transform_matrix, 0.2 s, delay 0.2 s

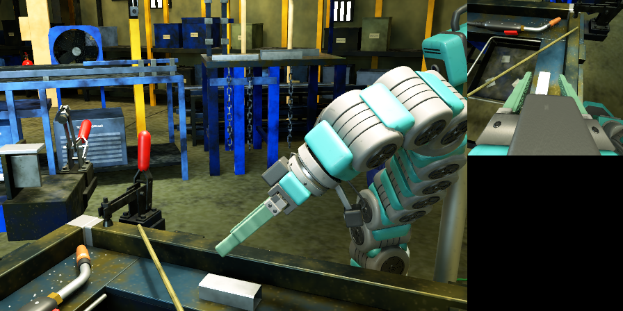R 525 -169 935, 14 -70 -70, -99 -10 -10, 57. Camera 1072 67 1235, -88 -38 -28, -39 92 -1
matrix: -0.004 -0.990 0.143 0.525 -0.711 -0.098 -0.697 -0.169 0.703 -0.104 -0.703 0.935; gripper: 0.057

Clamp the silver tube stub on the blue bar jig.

matrix: -0.008 -0.994 0.110 0.529 -0.710 -0.072 -0.700 -0.168 0.704 -0.083 -0.706 0.922
